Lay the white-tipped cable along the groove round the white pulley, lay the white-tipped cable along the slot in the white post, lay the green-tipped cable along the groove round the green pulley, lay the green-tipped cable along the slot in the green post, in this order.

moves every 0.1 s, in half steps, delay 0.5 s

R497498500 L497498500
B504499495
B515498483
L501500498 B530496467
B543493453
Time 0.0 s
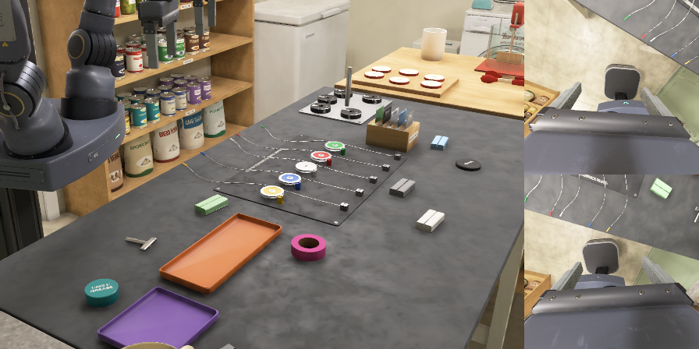C525 R448583579500600500481500402110e372523561 L466583663500600500481500402110e400522707

B552490442
B557489436
B558489435
R496498502 B556489436
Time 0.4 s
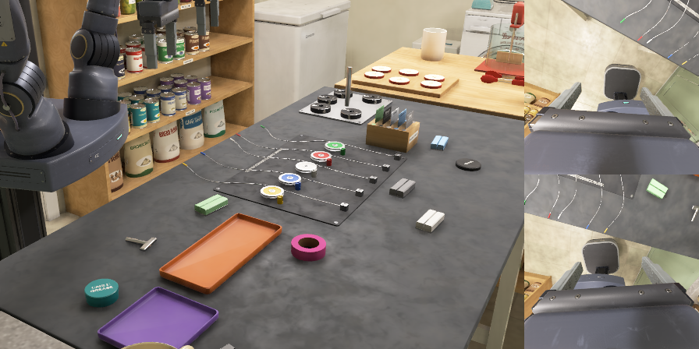C525 R449583575500600500477500403110e373524560 L469583658500600500477500403110e404522705

B548491446
B537494458
B524496473
B510498488
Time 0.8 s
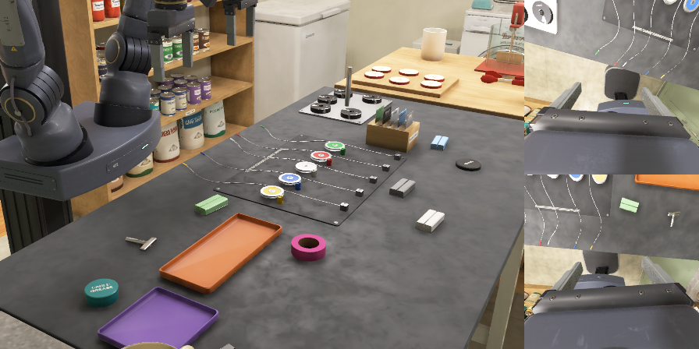C525 R458583550500600500461500408110e379524550 L492583629500600500461500408110e433522688

hold
hold
hold
hold
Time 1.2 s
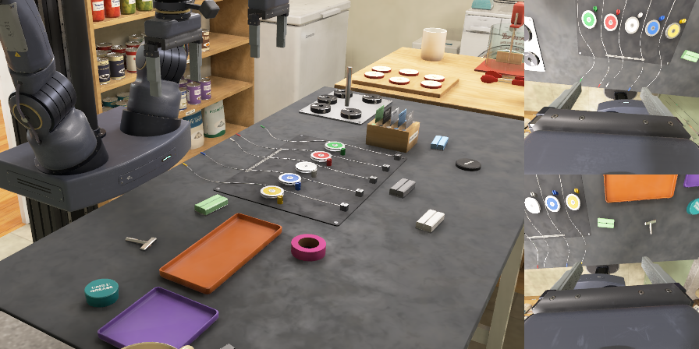C525 R461584528500600500448500415110e383523539 L507584601500600501447500415110e459522667

hold
hold
R496498499 L496502502500500500460
R484500481 L489520504500506500460
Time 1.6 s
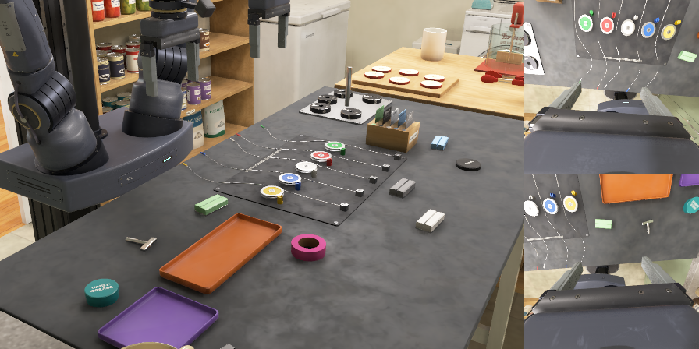C525 R460583528500600500447500415110e383523538 L507583600500600500447500415110e462522664

R473500461 L481540507500512500460
R463498445 L474558509500520500500
R457498437 L468570510498528499460
R461498443 L467576511498534499460
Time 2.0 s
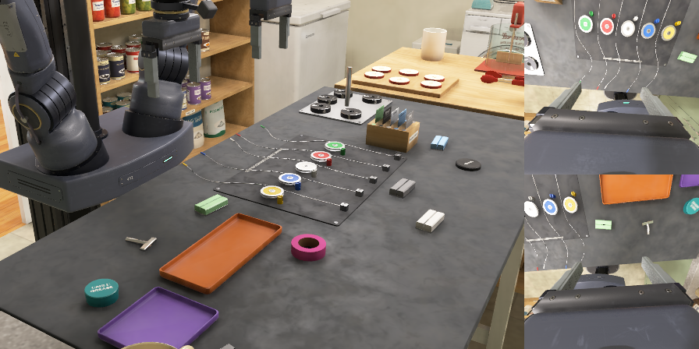C525 R461583527500600500447500415110e383523537 L507583600500600500447500415110e462522663

R473498461 L470572511500534500460
R486500480 L474572509500534500465
L474574509500534500500
R497498500 L474578509500534500500
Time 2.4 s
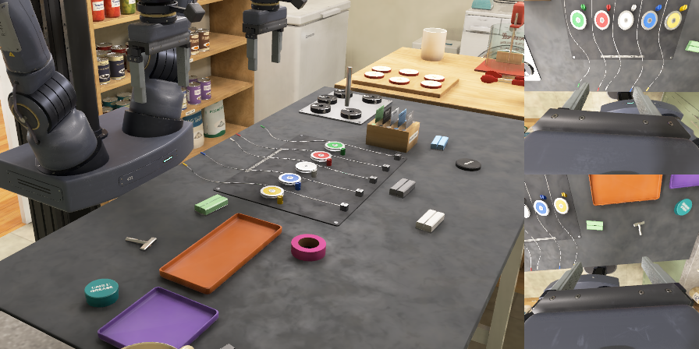C525 R455583518500600500447500415110e380523538 L503594601500600500437500422074e461522665

L475584508500534500500
L478586507498528499500
L479590509498522499500
L485580505500512500500
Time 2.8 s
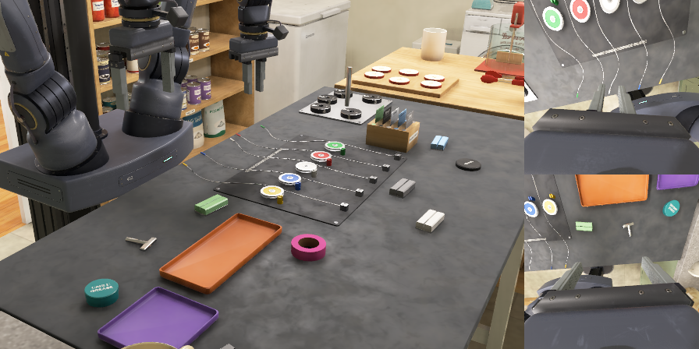C525 R450584510500600500447500415110e377523538 L497610602500600500420500440018e461522666

L490568505
L495552503
L496532502
L499514502
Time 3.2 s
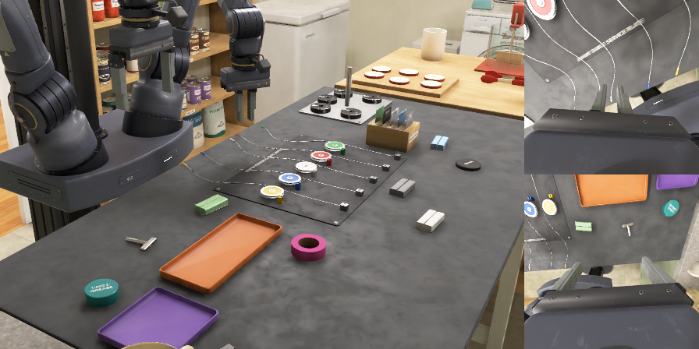C525 R450583510500600500447500415110e377523538 L492629604500600500408500460017e465523662

L499504502
hold
hold
hold
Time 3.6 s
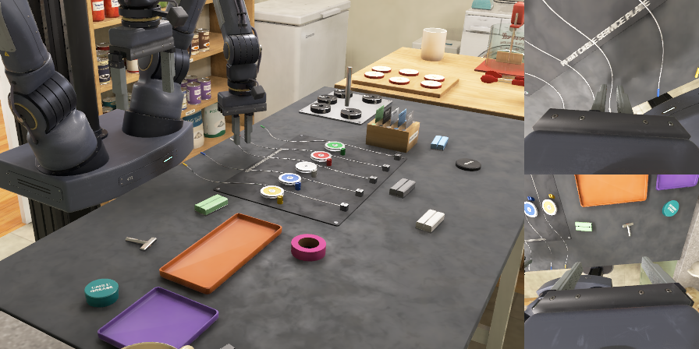C525 R450583510500600500447500415110e377523538 L490642605500600501407500464017e471525654

hold
hold
R497498503
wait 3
L499502502
L500504500
L501508498
L500508497
L500508497
L500504500
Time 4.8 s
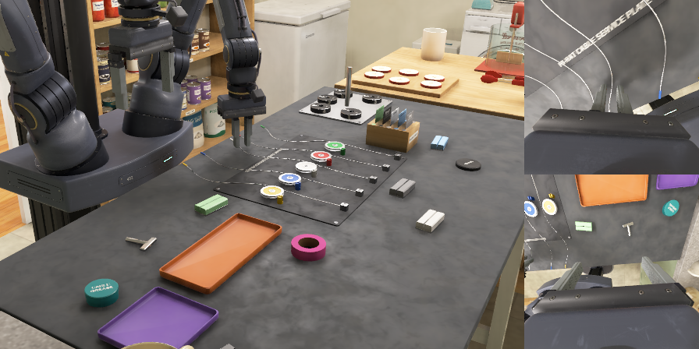C525 R450583510500600500447500415110e377523538 L490643605500600500407500463017e472525652

L499504502
L499504502
L499504502
L499500502
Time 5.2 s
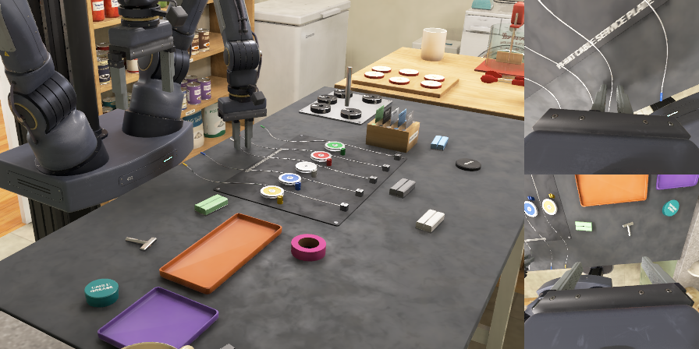C525 R450583510500600500447500415110e377523538 L491645604500600500407500463017e473526651

hold
hold
hold
hold
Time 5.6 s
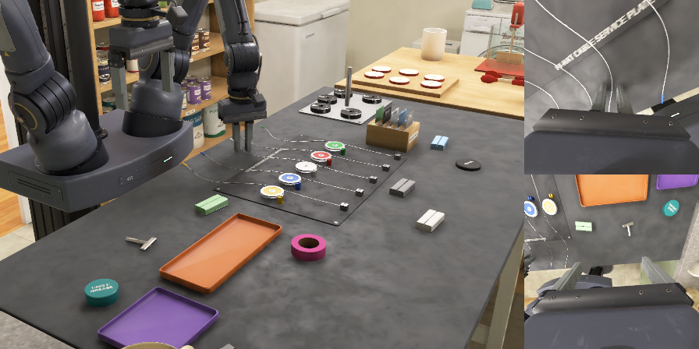C525 R450583510500600500447500415110e377523538 L491646604500600500407500463018e474526650

hold
L500498500500502500482
hold
L499500502
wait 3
L499498502500498500500
L500494503502490501500
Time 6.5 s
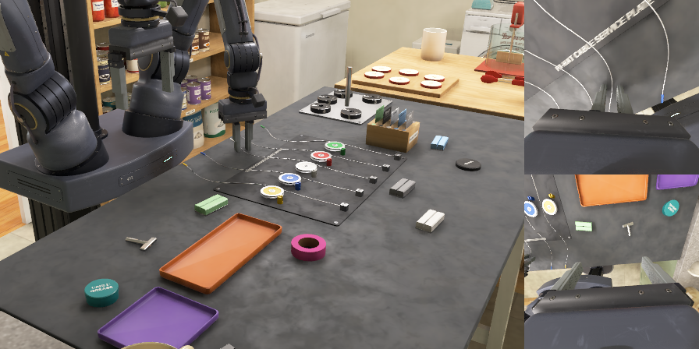C525 R450583510500600500447500415110e377523538 L491646604500600500407500464017e474526650

L500488506503482503500
L501486508503476505500
L501488508505472507500
L501492511508470506500
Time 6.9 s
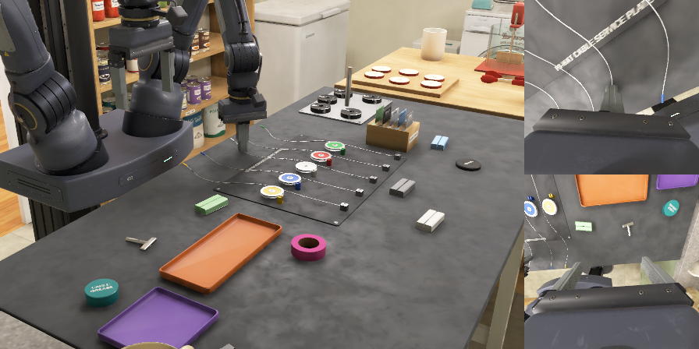C525 R450583510500600500447500415110e377523538 L491646604500600500407500464000e474526650

L501494511508470506500
L500496513508470506500
L498498514508470506500
L497498516509472505500
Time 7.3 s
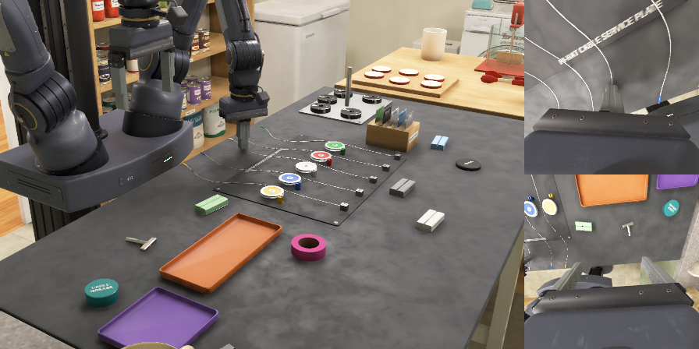C525 R450583510500600500447500415110e377523538 L491644605498600502411499454000e473526651

L494498513507474504500
L491500511506480502500
L492500509504484501500
hold
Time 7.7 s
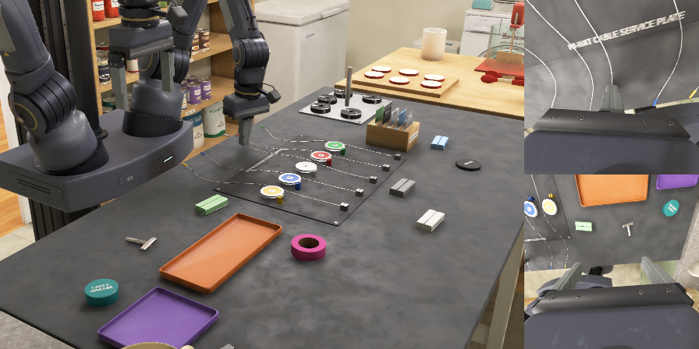C525 R450583510500600500447500415110e377523538 L491643607492599506424498435000e473526650

hold
hold
L477500483502492501500
L463500458502484504500
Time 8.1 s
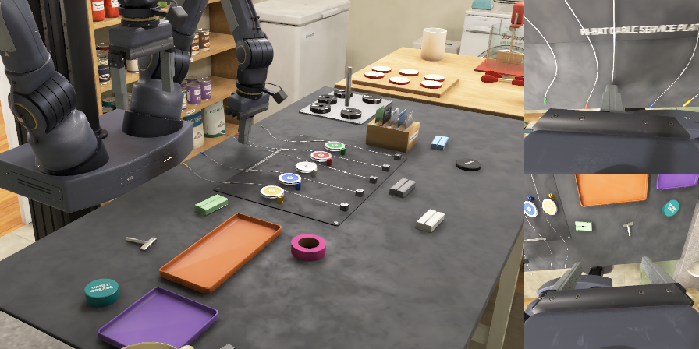C525 R450583510500600500447500415110e377523538 L491643609487599509438499422000e473526649

L456500441502474504500
L457500437502468501500
L461500432500464500500
L467498430499464502500
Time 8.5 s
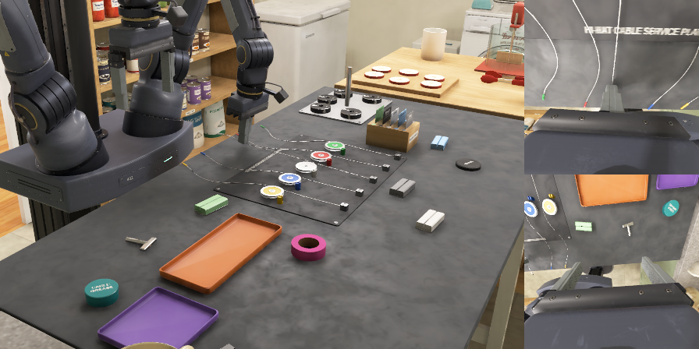C525 R450583510500600500447500415110e377523538 L491643609487599509441500419000e473526649

L473496427500462503500
L478492424500462503500
L484490426499464502500
L491488427499462502500
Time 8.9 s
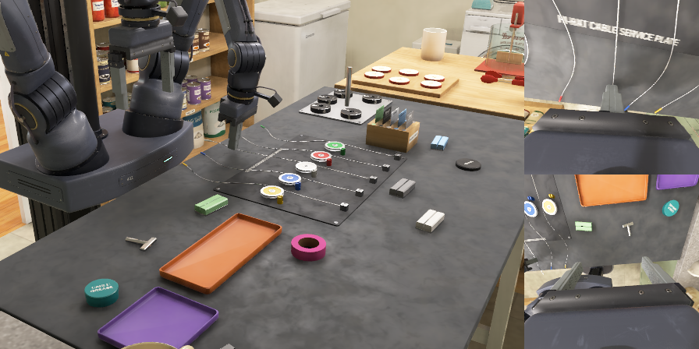C525 R450583510500600500447500415110e377523538 L484643597485599508456500410000e473527642

L497486426499462502500
L503486426498464499500
L510486427498464499500
L514486431497464497500
